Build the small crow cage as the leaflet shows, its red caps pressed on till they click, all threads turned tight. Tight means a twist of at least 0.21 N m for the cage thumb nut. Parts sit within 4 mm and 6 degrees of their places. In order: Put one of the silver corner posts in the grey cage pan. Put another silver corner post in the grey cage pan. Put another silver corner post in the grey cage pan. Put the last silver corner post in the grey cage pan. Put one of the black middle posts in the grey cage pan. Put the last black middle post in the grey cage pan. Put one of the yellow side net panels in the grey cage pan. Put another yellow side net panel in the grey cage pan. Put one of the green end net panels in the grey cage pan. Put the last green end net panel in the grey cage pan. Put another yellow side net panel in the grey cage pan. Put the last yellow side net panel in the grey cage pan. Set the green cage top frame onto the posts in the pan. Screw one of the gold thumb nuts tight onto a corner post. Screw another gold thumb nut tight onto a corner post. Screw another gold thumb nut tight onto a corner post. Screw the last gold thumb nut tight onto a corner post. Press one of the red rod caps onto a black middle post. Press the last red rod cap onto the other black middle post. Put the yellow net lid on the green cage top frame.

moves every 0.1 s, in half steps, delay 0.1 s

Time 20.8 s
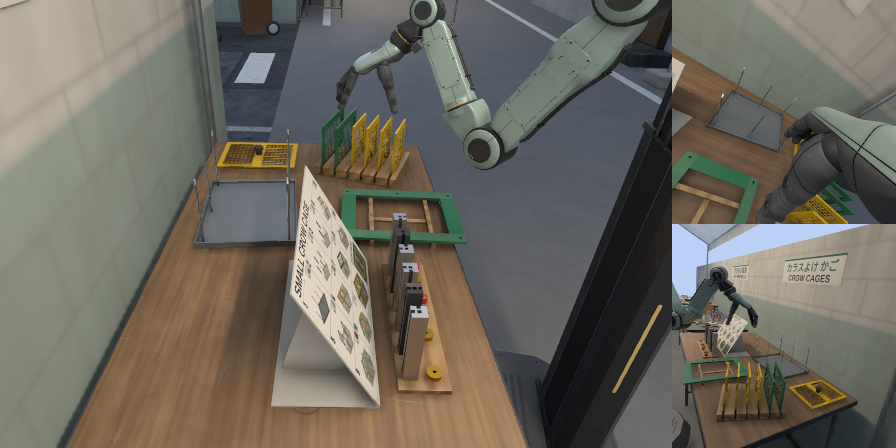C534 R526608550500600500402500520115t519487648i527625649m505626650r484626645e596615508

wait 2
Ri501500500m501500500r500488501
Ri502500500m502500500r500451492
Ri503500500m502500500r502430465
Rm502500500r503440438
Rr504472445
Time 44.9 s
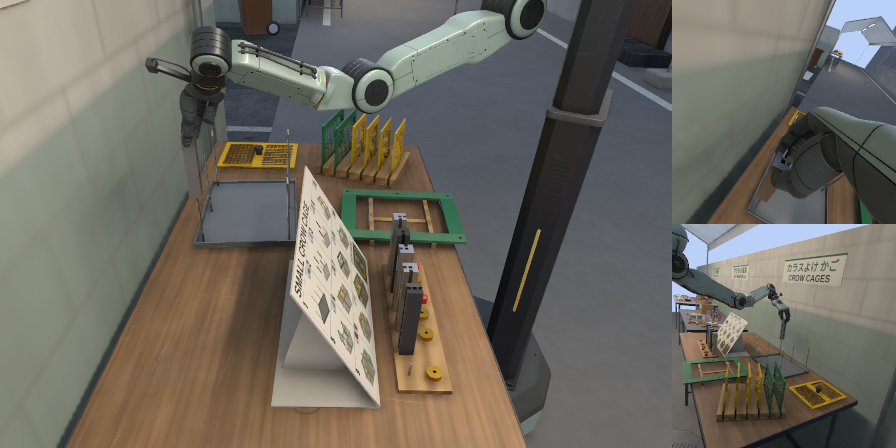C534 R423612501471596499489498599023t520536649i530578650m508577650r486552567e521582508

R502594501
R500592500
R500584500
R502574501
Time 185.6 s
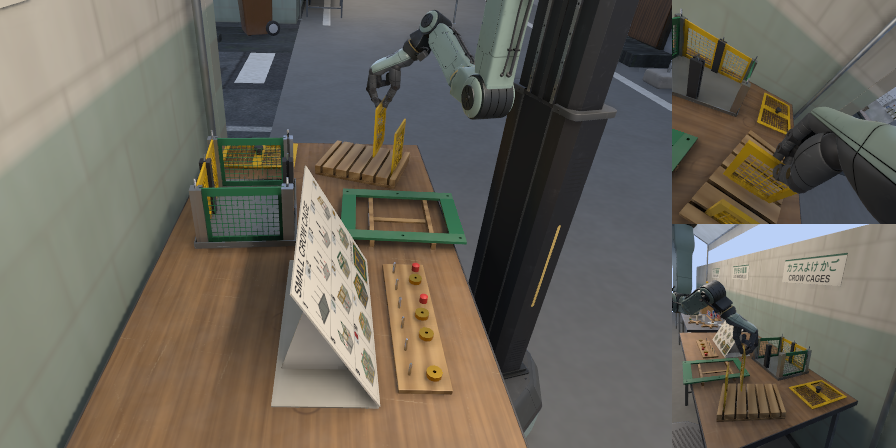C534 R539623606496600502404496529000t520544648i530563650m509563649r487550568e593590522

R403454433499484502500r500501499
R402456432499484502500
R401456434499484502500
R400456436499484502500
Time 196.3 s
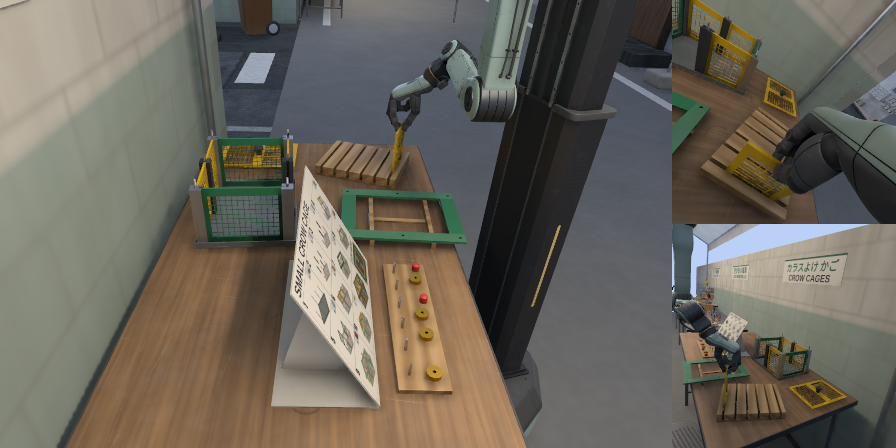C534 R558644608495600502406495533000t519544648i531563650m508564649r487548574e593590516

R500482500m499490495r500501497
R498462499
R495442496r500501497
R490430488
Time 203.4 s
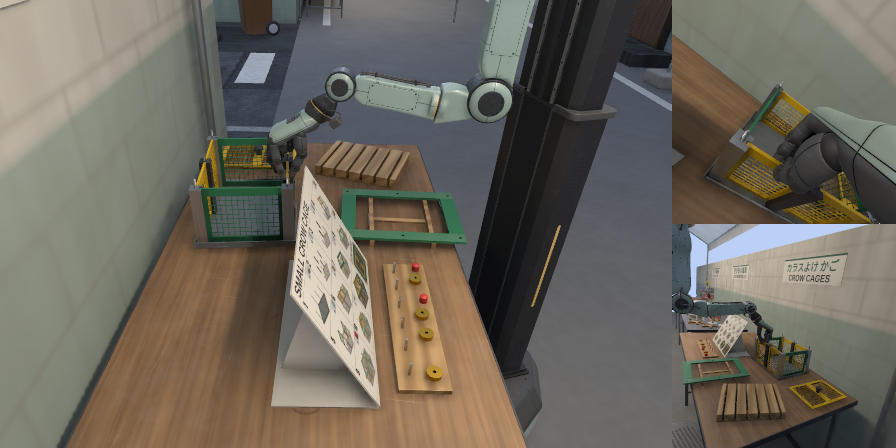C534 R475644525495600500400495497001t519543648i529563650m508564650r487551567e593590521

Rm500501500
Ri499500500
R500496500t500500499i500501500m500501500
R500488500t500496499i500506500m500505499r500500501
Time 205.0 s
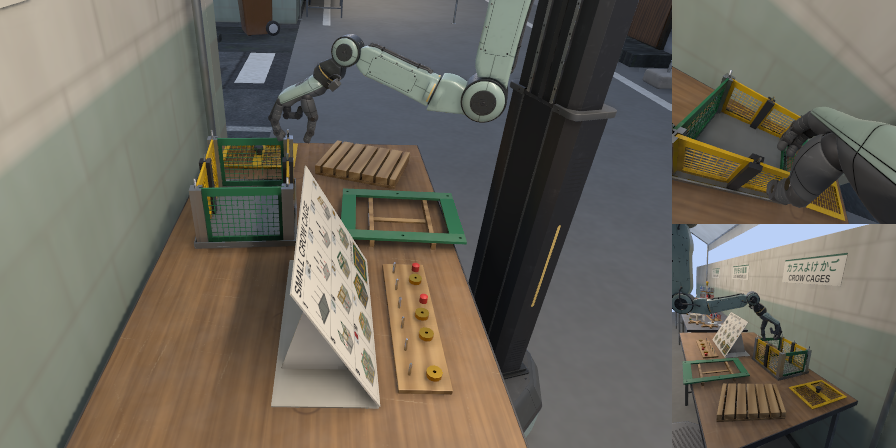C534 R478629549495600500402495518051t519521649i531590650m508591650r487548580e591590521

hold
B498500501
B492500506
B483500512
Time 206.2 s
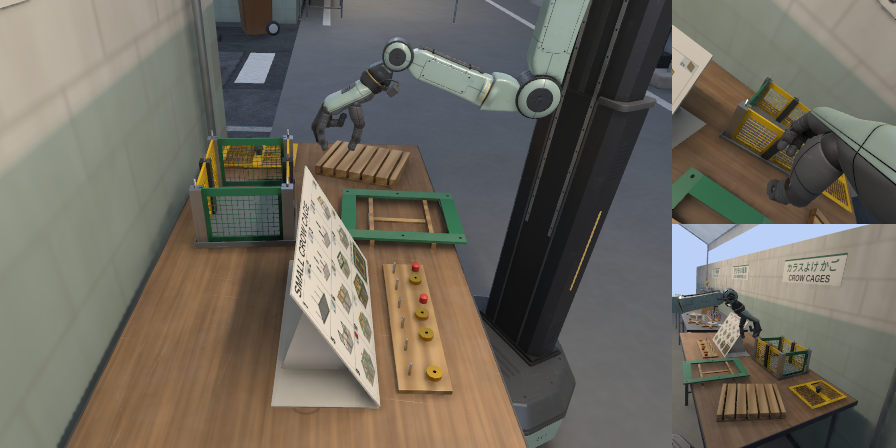C534 R511629537495600500400495499051t519521649i531590650m508591650r487548580e624590530

R502500501 B441498542
B443498541
B446498539
B451498535
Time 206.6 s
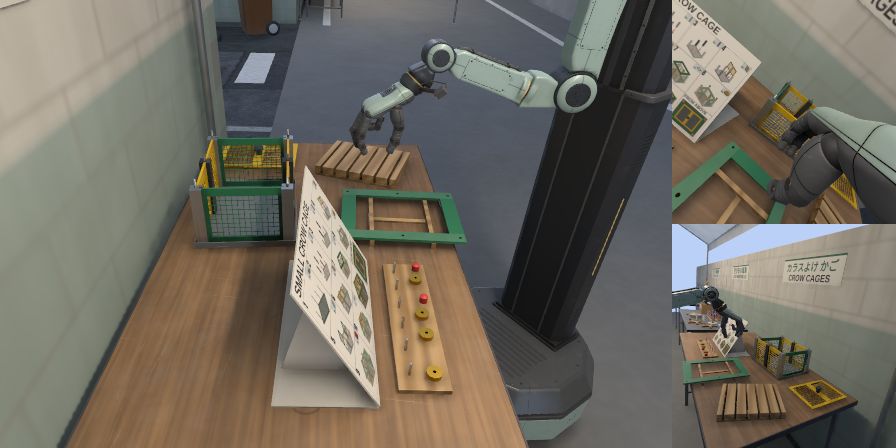C534 R535629532495600499401495486051t519521649i531590650m508591650r487548580e649590540

B457498531
B464499525
R496502500 B471499519
R496502500 B480499514
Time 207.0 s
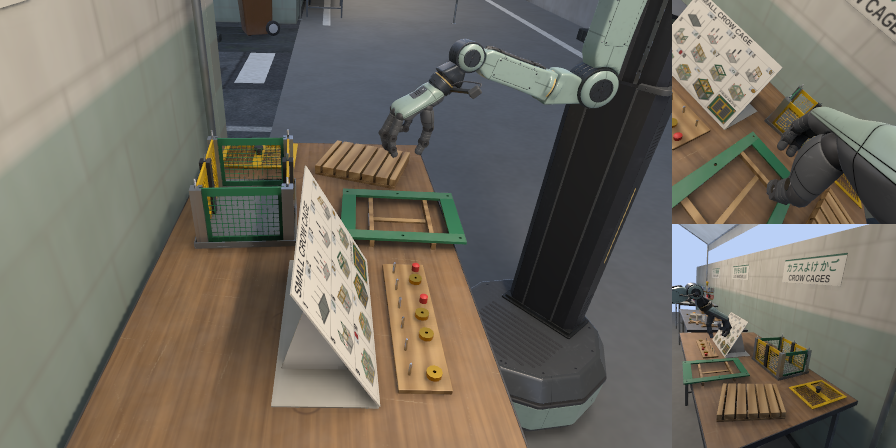C534 R552629531495600499403495477051t519521649i531590650m508591650r487548580e666590550

B489500508
hold
R496502498
hold
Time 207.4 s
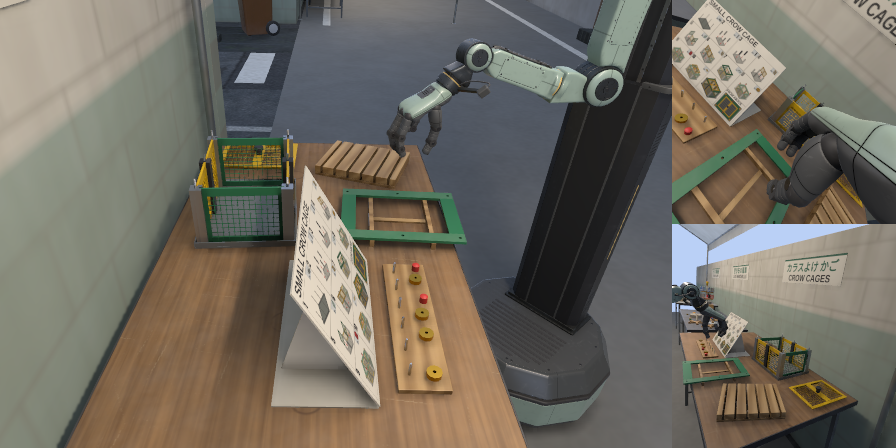C534 R556629532495600499403495475051t519521649i531590650m508591650r487548580e671590553

hold
hold
hold
hold
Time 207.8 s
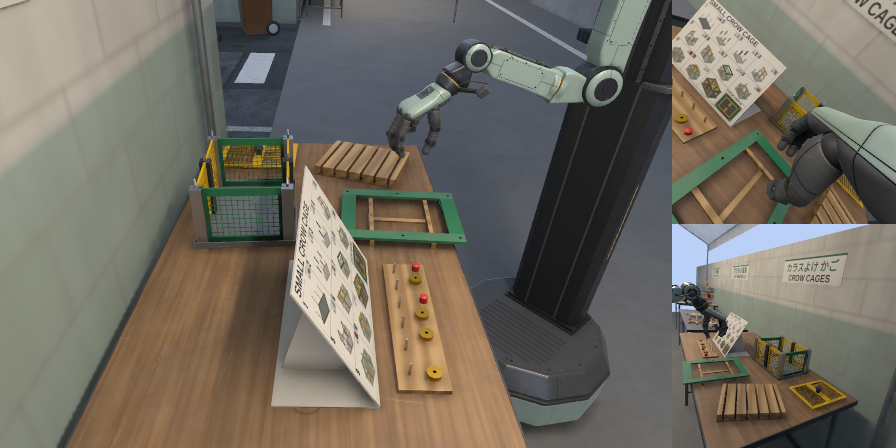C534 R556629531495600499403495475051t519521649i531590650m508591650r487548580e670590553

hold
hold
hold
hold
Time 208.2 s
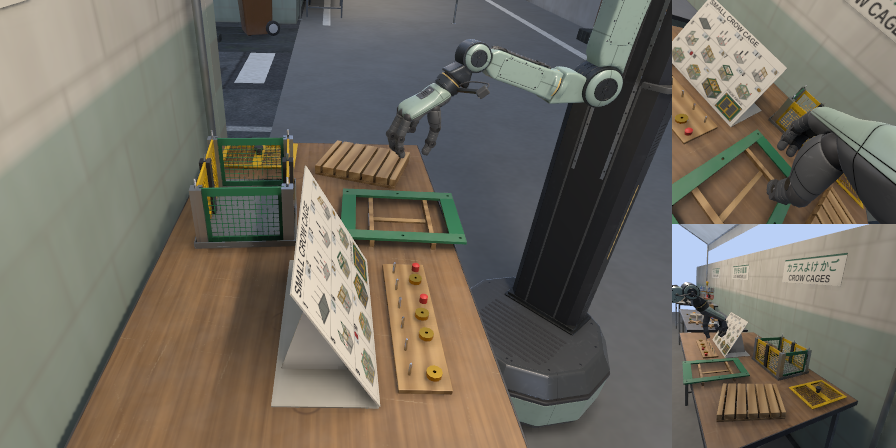C534 R556629531495600499403495475051t519521649i531590650m508591650r487548580e670590553

hold
hold
R499508506500492500500
R499518515501482498500
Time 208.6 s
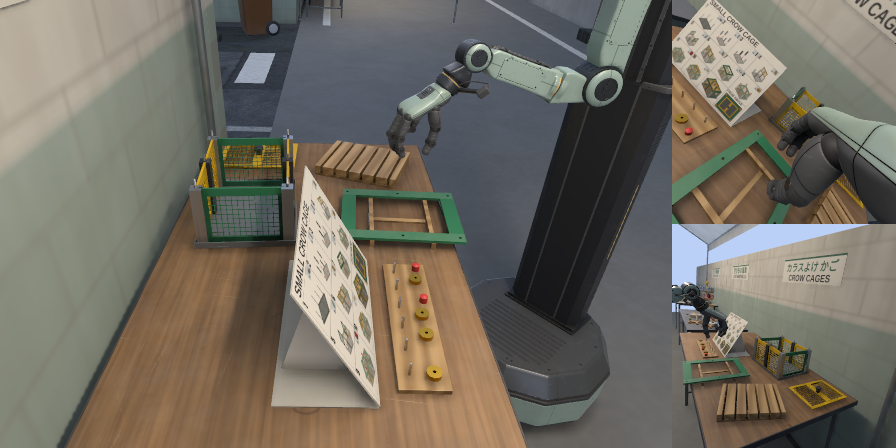C534 R556629531495600499404495474051t519521649i531590650m508591650r487548580e670590553

R499530526503470499500
R497542534503460499500
R497546539501456498500
R496546540501454498500
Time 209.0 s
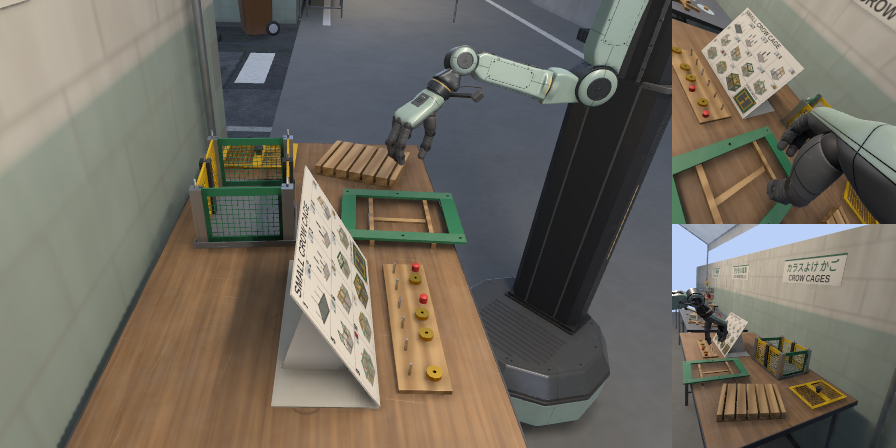C534 R555637537496600499413496451051t519521649i531590650m508591650r487548580e668590553

R498550541503452499500
R497552543503448499500
R496554545503446499500
R496554545503446499500
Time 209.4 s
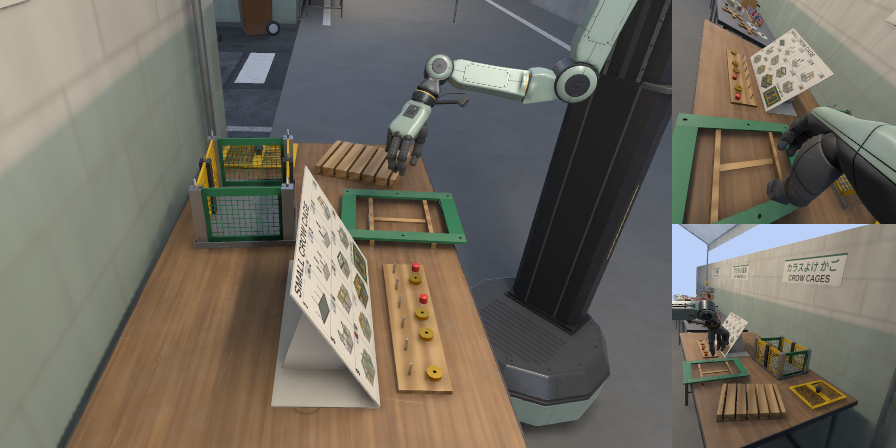C534 R555648547497600499438498422051t519521649i531590650m508591650r487548580e657589556

R498554546504446497500
R498550541504450497500
R497546539501456498500
R497546534501460498500
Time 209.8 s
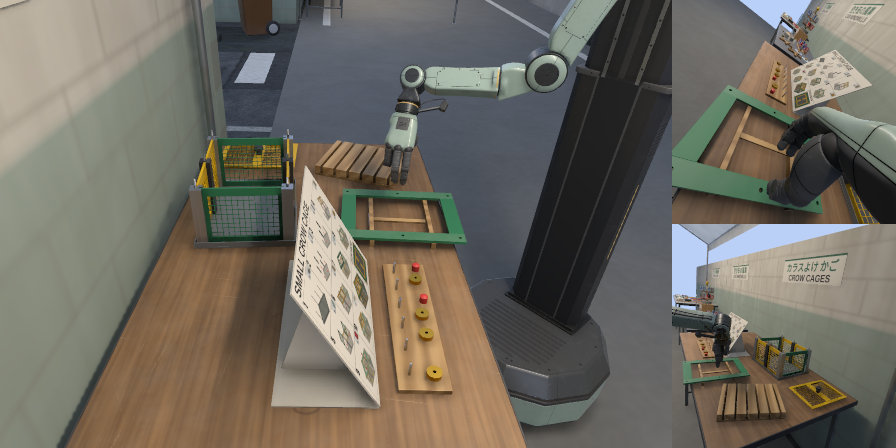C534 R554660556499600499473499404051t519521649i531590650m508591650r487548580e641585562

R498546528503466499500
R499540520503474499500
R502526510501486498500
R501514503
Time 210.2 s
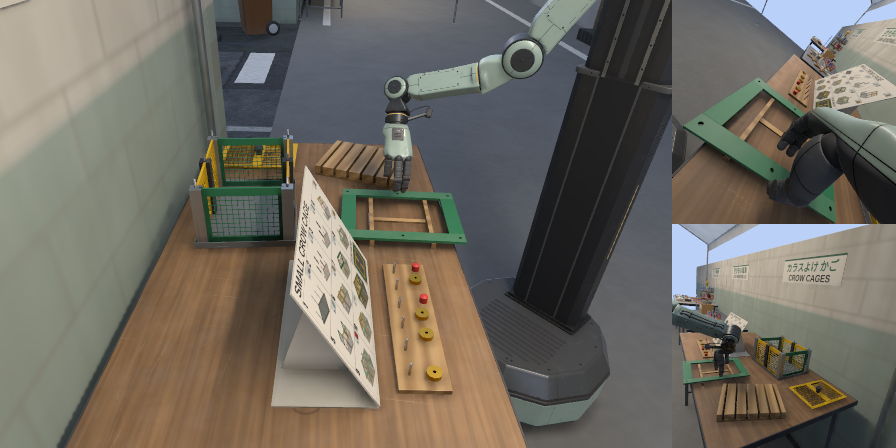C534 R554669562500600500496500400051t519521649i531590650m508591650r487548580e626578568

hold
hold
hold
hold
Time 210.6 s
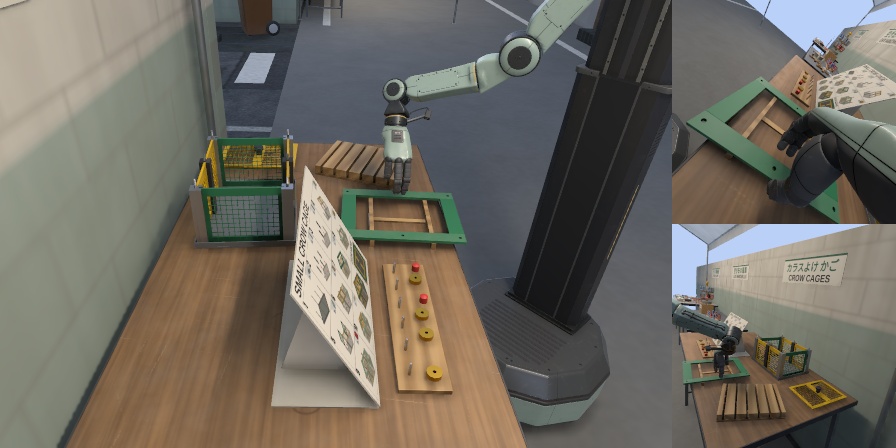C534 R554670562500600500496500400051t519521649i531590650m508591650r487548580e624577569

hold
hold
hold
R500506500
R498516499
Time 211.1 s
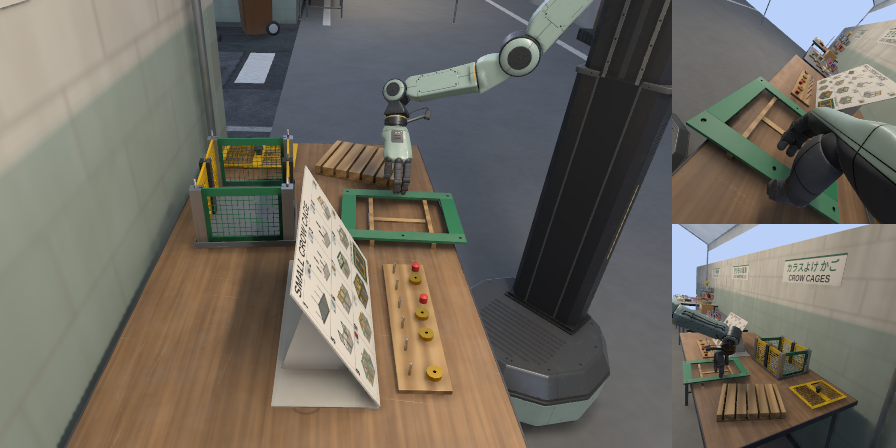C534 R554670562500600500496500400051t519521649i531590650m508591650r487548580e624577569

R498526499
R499532497
R501526498
R500516500
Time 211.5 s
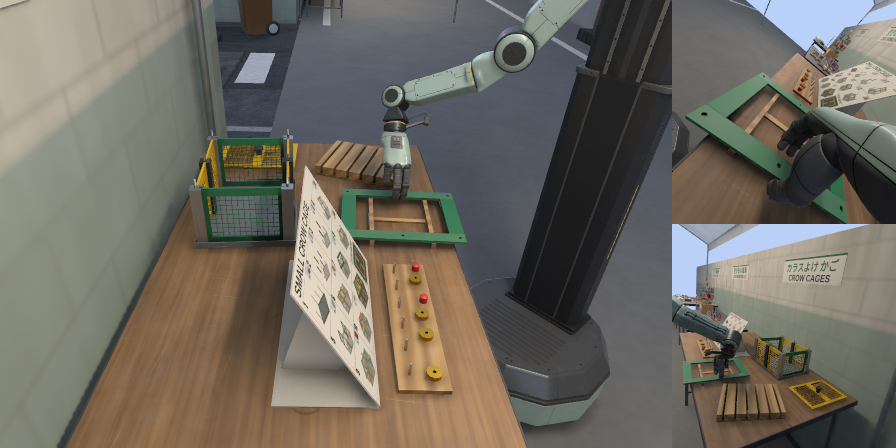C534 R554676562500600500496500400051t519521649i531590650m508591650r487548580e620574570

R500508500
hold
hold
hold
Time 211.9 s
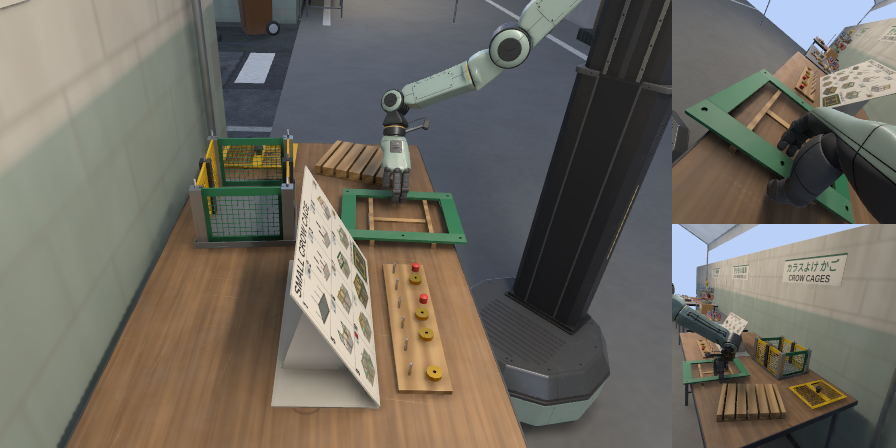C534 R554678561500600500496500400051t519521649i531590650m508591650r487548580e617573571

Rt500504500i500495500m500496500
Rt500505500i500494500m500495500
Rt500505500i500494500m500495500
Rt500504500i500494500m500495500
Rt500504500i500494500m500495500
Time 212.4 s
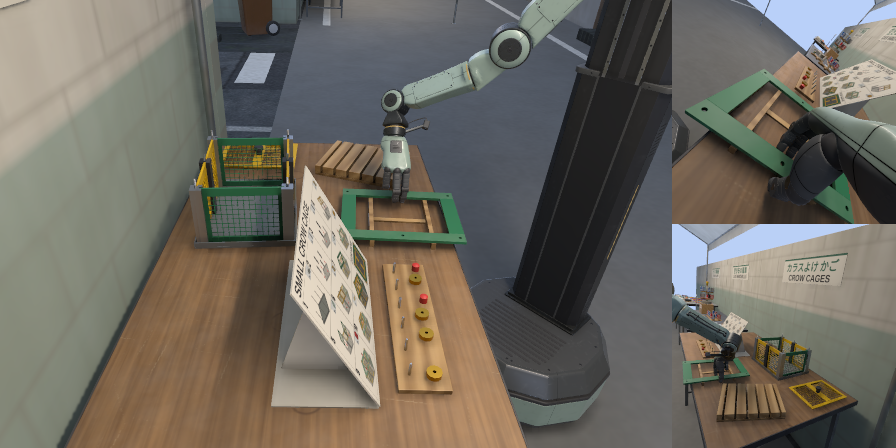C534 R554678561500600500496500400041t519525649i531585650m508586650r487548580e617573571

Rt500504500i500499500m500495500
Rt499500500m500495500
Rt500499500m500494500
Rt501507499i499494499m500497499
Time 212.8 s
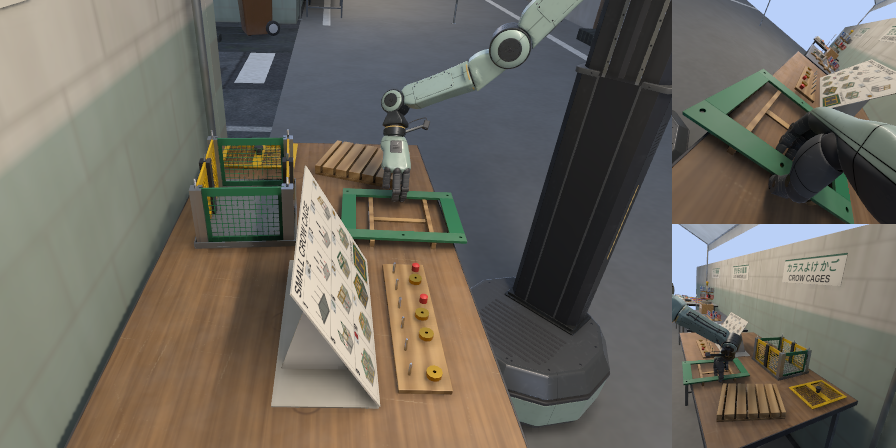C534 R554678561500600500496500400035t519528649i531582650m508581650r487548580e617573571

Rt502522495i499487497m499493496r500500497
Rt503534490i498482495m499488494r500500496
Rt503534489i498483495m499485494
R500496500t503534489i498482495m499484494r500500497
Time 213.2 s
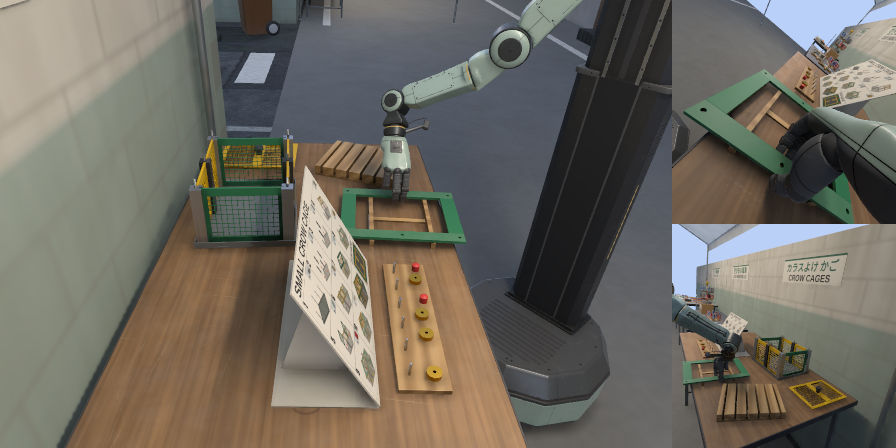C534 R554678561500600500496500400030t520530648i531579650m508579649r487548577e617573571

R500490500r500500497
R500482500r500500497
R500472500r500501497
R500464500i497482494r500501497
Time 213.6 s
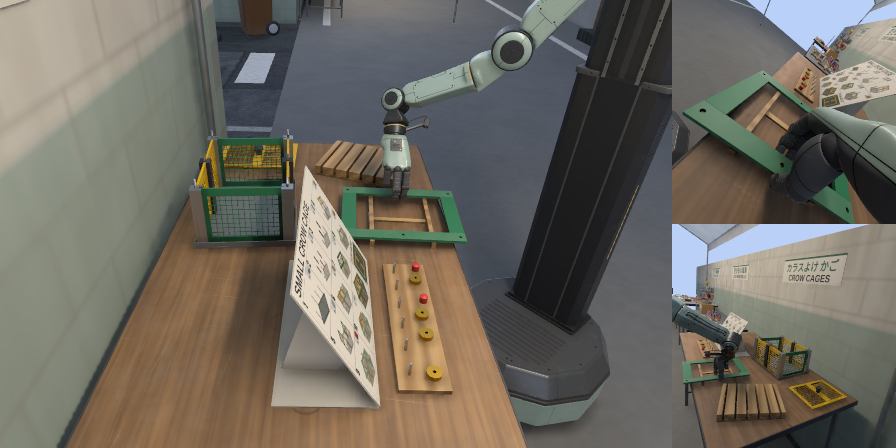C534 R554676562500600500496500400030t519530649i531579650m508579650r487548573e620574570

R503454499
R510450498r500501497
R523456498
R537464498
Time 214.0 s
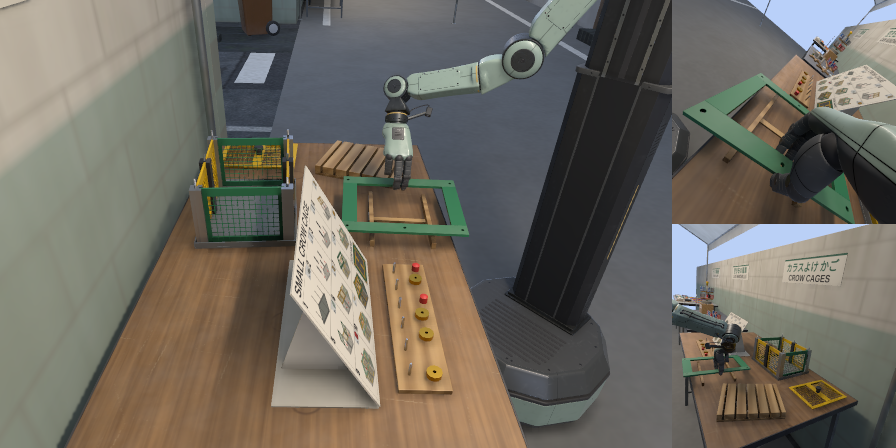C534 R555667561500600501496501400030t519531648i530580650m508580650r487550570e627579568

R546472498r500501498
R550482498
R551492496
R542498496
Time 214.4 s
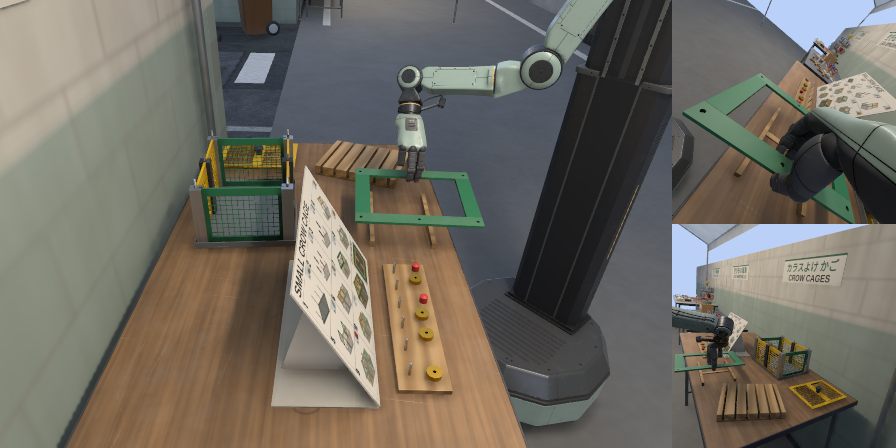C534 R564661561500600501496501400030t519531648i530580650m508580650r487551567e639584564

R528500498
R516500499
hold
hold
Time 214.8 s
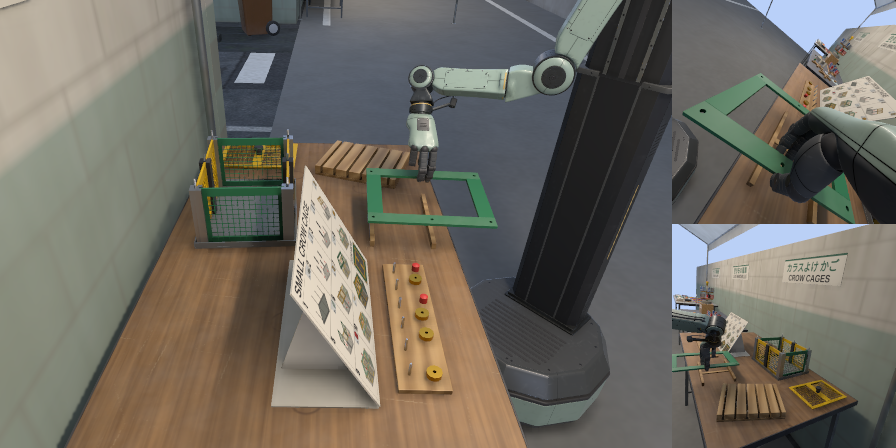C534 R571660560500600501496501400030t519531648i530580650m508580650r487551567e646587562

hold
B503500496
B512500486
B524499472
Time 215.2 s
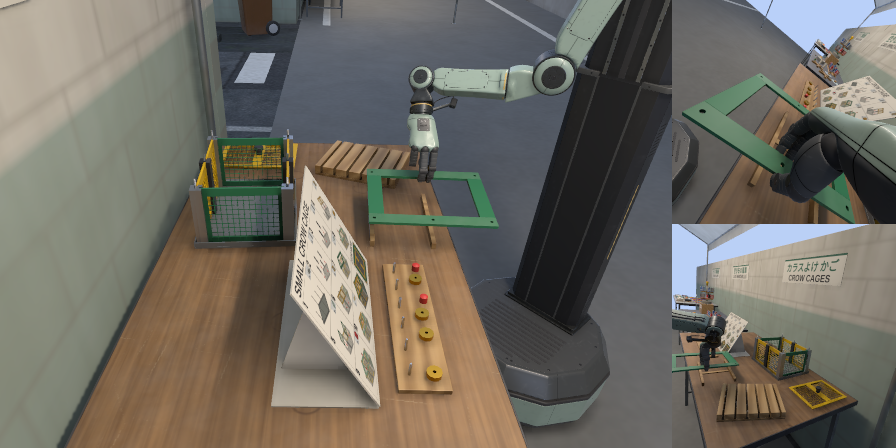C534 R571660560500600501496501400030t519531648i530579650m508580650r487551567e646587562

R496500498 B534499459
B542498451
B546498446
R499500502t505532489m500483492r500501500 B545498447
